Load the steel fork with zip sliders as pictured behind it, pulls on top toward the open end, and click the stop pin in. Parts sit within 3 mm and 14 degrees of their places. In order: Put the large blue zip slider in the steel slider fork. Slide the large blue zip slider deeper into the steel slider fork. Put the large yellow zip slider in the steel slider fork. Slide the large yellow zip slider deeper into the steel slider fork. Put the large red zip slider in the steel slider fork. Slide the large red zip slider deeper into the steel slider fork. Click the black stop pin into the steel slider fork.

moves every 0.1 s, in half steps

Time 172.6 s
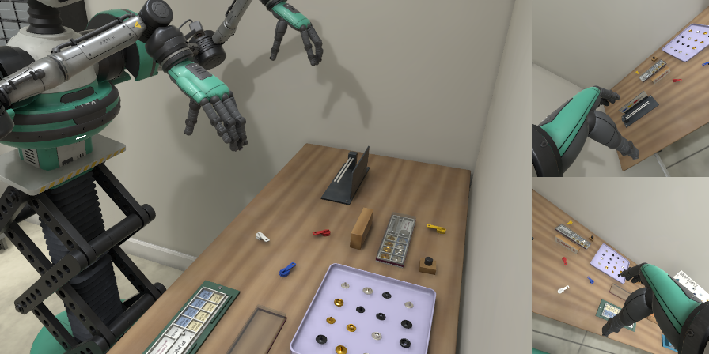C528 R474572435500600500587500451096t515488623i521606624m504606625r487607622l472604602e400543382 L515558534500600499412501548096t515512623i521394624m504394625r487393622l472396602e452565594

hold
L497502495
L491504486500502500500
L483508468500508500500
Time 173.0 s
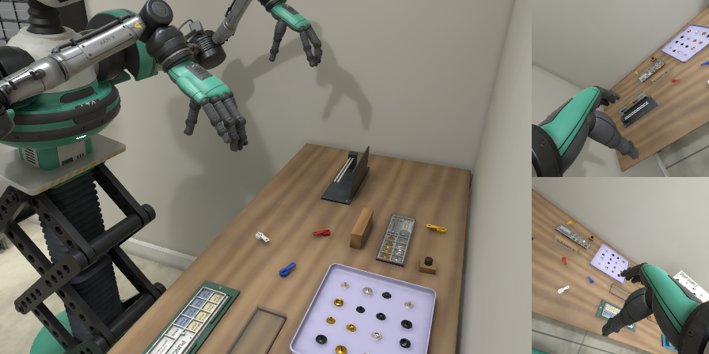C528 R474572435500600500587500451096t515488623i521606624m504606625r487607622l472604602e400543382 L514559532500600499413501549096t515512623i521394624m504394625r487393622l472396602e452565594

L470512448500512500500
L457516430500514500500
L450518415500518500500
L448518410500520500500
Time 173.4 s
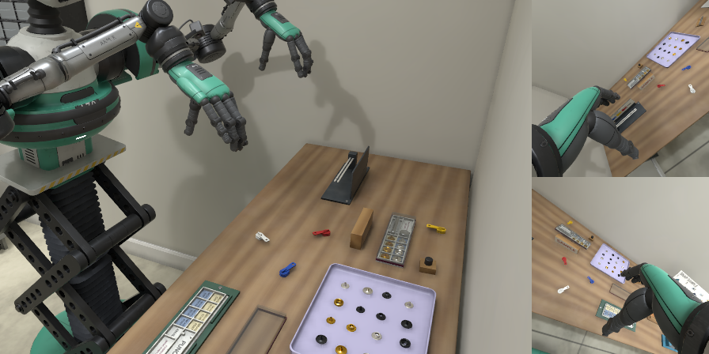C528 R474572435500600500587500451096t515488623i521606624m504606625r487607622l472604602e400543382 L506562517500600500419500559096t515512623i521394624m504394625r488393622l472396602e453561595

L451518417500518500500e467366523
L451518421498516501500e462348509
L449522411498518501500
L449516407497520499500
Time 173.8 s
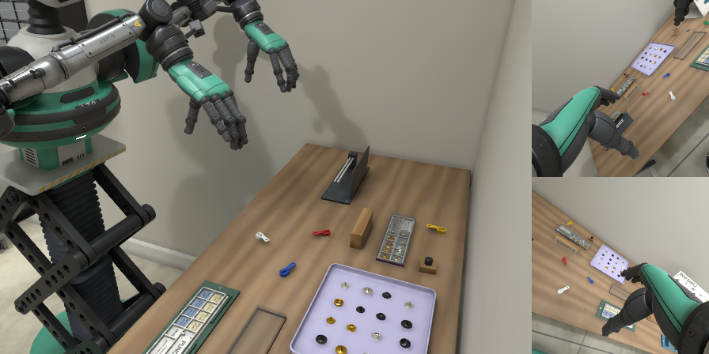C528 R474572435500600500587500451096t515488623i521606624m504606625r487607622l472604602e400542382 L496567501500600501427500568096t515512623i521394624m504394625r488393622l472396602e447532596

L452522414498518501500
L461516428498514501500
R500498500 L471512449498510501500
L484506470497508499500
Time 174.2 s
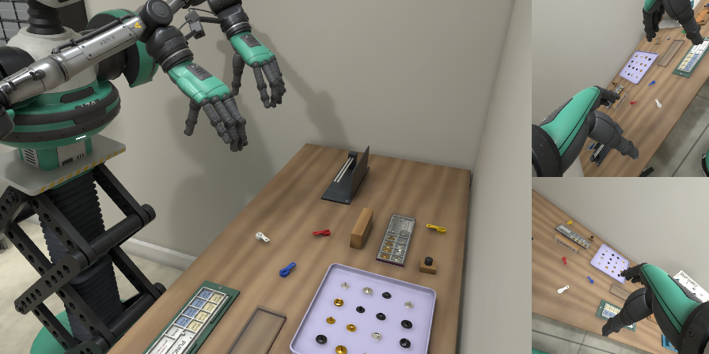C528 R474572435500600500587500451096t515488623i521606624m504606625r487607622l472604602e400543382 L489570488500600501433499574096t515512623i521394624m504394625r487393622l472396602e448517588

L492500488
L496498497
hold
hold
hold
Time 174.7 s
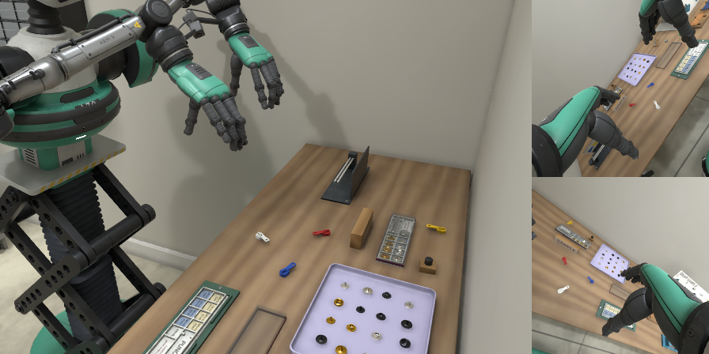C528 R474572435500600500587500451096t515488623i521606624m504606625r487607622l472604602e400543382 L488570487500600500434500575096t515512623i521394624m504394625r487393622l472396602e449517587

B500501504
B501502512
B502504523
B503506535
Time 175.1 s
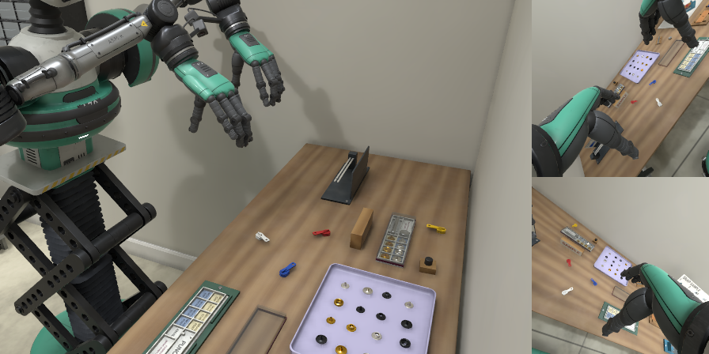C528 R477572440500600500589500455096t515488623i521606624m504606625r487607622l472604602e404543383 L489570492500600500431500572096t515512623i521394624m504394625r487393622l472396602e447517590

B503509546
B504511556
B504513564
B505514572
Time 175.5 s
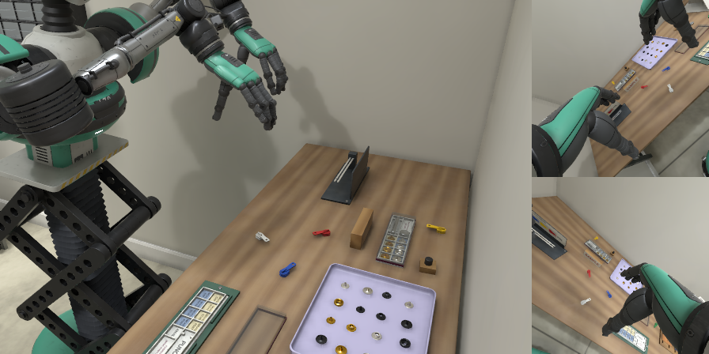C528 R486572457500600500595500468096t515488623i521606624m504606625r487607622l472604602e423543392 L491570511500600500422500562096t515512623i521394624m504394625r487393622l472396602e435517603

B505515577
B505515582
B505516584
B505516586
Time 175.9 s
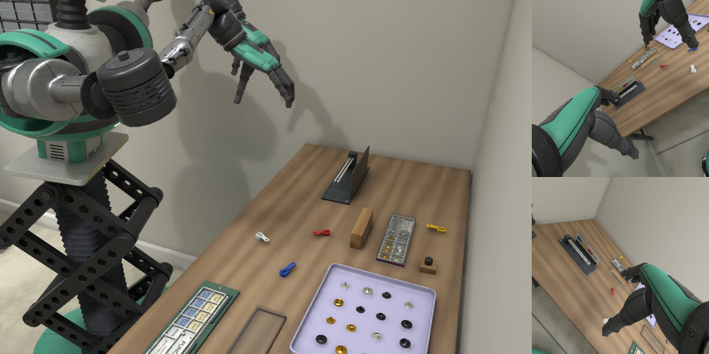C528 R497572493500600500600500493096t515488623i521606624m504606625r487607622l472604602e449543411 L488570546500600500409500541096t515512623i521394624m504394625r487393622l472396602e413517619

B505516585
B505516583
B505515578
B505514573
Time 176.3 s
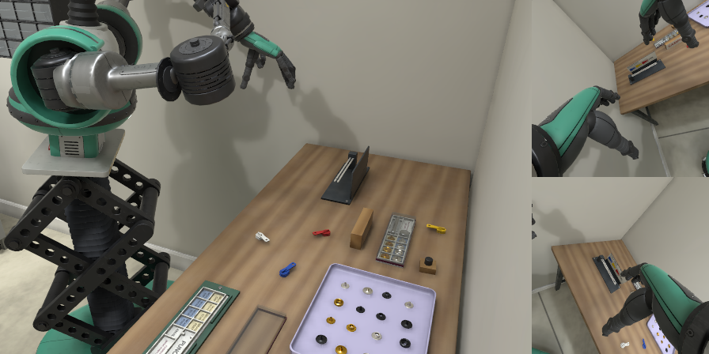C528 R499572526500600500599500515096t515488623i521606624m504606625r487607622l472604602e471543435 L478570576500600500402500519096t515512623i521394624m504394625r487393622l472396602e388517630

B504512566
B504511558
B503509548
B503507537
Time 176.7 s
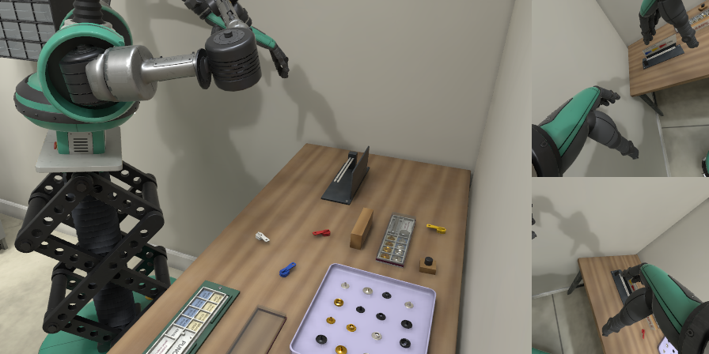C528 R495572548500600500595500531096t515488623i521606624m504606625r487607622l472604602e483543456 L467570594500600500400500503096t515512623i521394624m504394625r487393622l472396602e368517634

B502505526
B501503515
hold
hold
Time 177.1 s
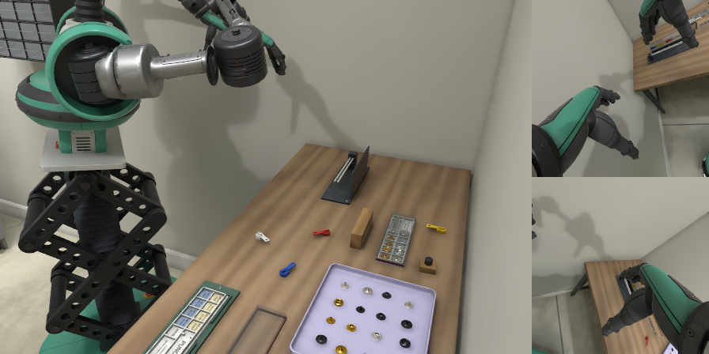C528 R494572554500600500594500534096t515488623i521606624m504606625r487607622l472604602e486543463 L464570599500600500400500499096t515512623i521394624m504394625r487393622l472396602e362517634

hold
hold
hold
hold
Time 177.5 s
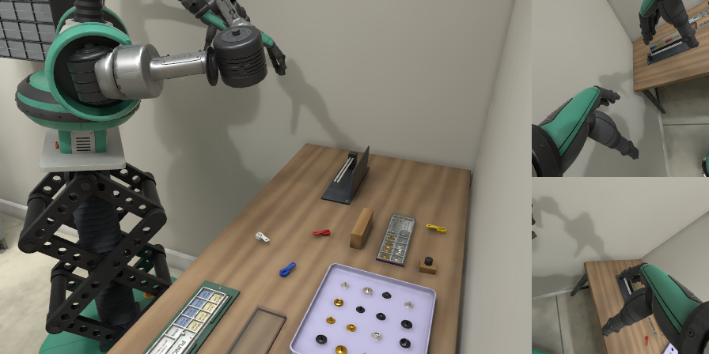C528 R494572553500600500594500534096t515488623i521606624m504606625r487607622l472604602e486543463 L464570598500600500400500500096t515512623i521394624m504394625r487393622l472396602e362517634

Rm500499500
Ri498500500m500485500r500492501l500499501
Ri496500500m500453485r500462496l502480507
Ri495500500m501445465r502437471l505448498
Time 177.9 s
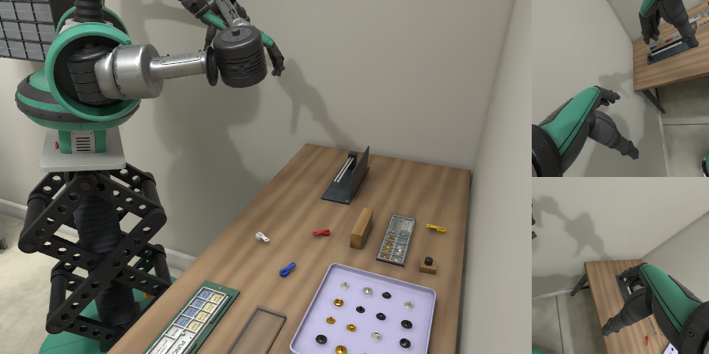C528 R494572553500600500594500534086t515488623i518605624m504573619r487582621l473592607e486543463 L464570598500600500400500500096t515512623i521394624m504394625r487393622l472396602e363517634

Rm502458453r502446450l507437471
Ri498500500m502482464r502473451l505458452
Rr501495472
Rm501498494l500500482
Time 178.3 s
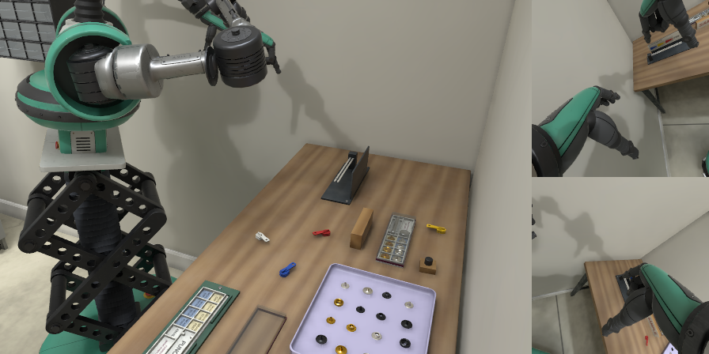C528 R494572553500600500594500534072t515488623i516605624m506544576r490540568l478538563e486543463 L464570598500600500400500500096t515512623i521394624m504394625r487393622l472396602e363517634

hold
R500502496500498500500t500505501i500495501r500500499l501500498
R502506486500494500500t500511501i500489501
R504516467500486500500t500512501i500489501
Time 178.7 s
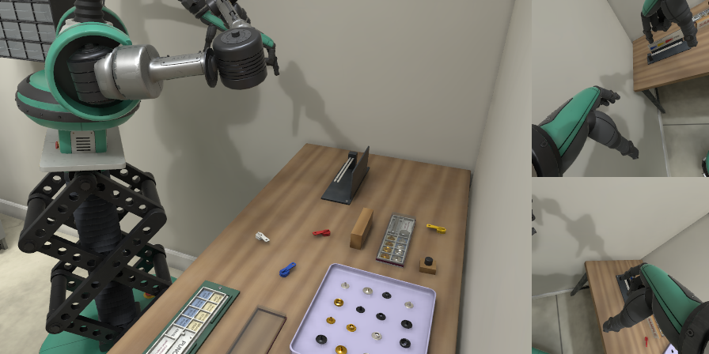C528 R494573552500600500593500537060t515495624i516597625m507543574r490540567l479539560e486543461 L464570598500600500400500500096t515512623i521394624m504394625r487393622l472396602e363517634

R507526446500476500500t500511499i499488496
R508536425500466500500t500511494i500487488
R511544408500458500500t500512486i501486483
R512548401500454500500t500511484i501489487
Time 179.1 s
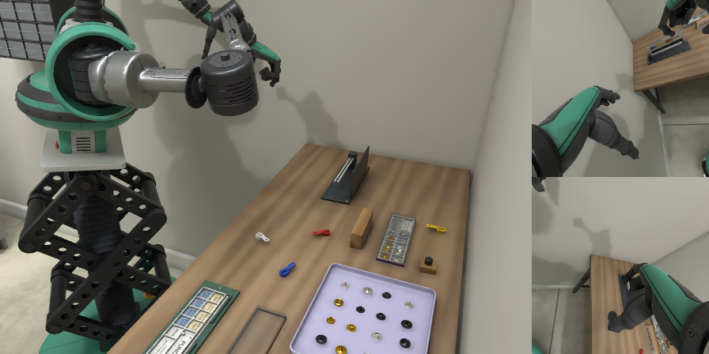C528 R496581536500600500581500558035t516511615i516579611m507543574r490540567l479539560e482550442 L464570598500600500400500500096t515512623i521394624m504394625r487393622l472396602e362517634

R513548398501452502500t501509488i501495494
R513550398501452502500i500497498
R515550397500452500500i500497500
R515550397500454500500t500502499i500499499
